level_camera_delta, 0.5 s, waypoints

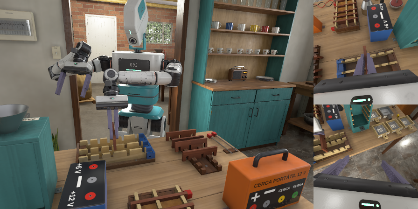R -419 255 914, -12 82 -56, -98 0 21, 128. L -157 361 685, 16 82 -55, -96 0 -27, 9. Base. Camera 486, 1 31 95, 100 -4 0

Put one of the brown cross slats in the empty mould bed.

R500500500500499500500 L484518504499492500491 B500500500
